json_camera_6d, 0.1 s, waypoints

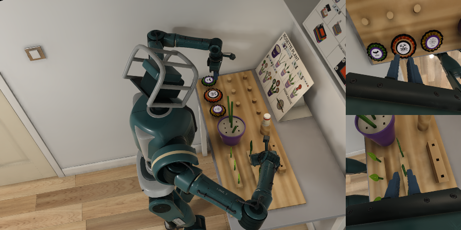R 391 191 1700, -1 4 100, 98 -18 1, 18. L 234 -211 1992, 11 64 76, -29 76 -59, 18. Base. Camera 1609, -10 -64 -76
{"right": {"position": [0.391, 0.191, 1.700], "rotation": [-0.176, -0.984, 0.040, 0.984, -0.175, 0.013], "gripper": 0.018}, "left": {"position": [0.234, -0.211, 1.992], "rotation": [0.952, 0.155, -0.262, -0.285, 0.755, -0.590], "gripper": 0.018}, "base": [0.000, 0.000, 0.000]}

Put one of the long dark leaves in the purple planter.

{"right": {"position": [0.391, 0.192, 1.717], "rotation": [-0.173, -0.984, 0.046, 0.985, -0.173, 0.012], "gripper": 0.018}, "left": {"position": [0.235, -0.211, 1.992], "rotation": [0.952, 0.155, -0.262, -0.286, 0.755, -0.590], "gripper": 0.018}, "base": [0.000, 0.000, 0.000]}
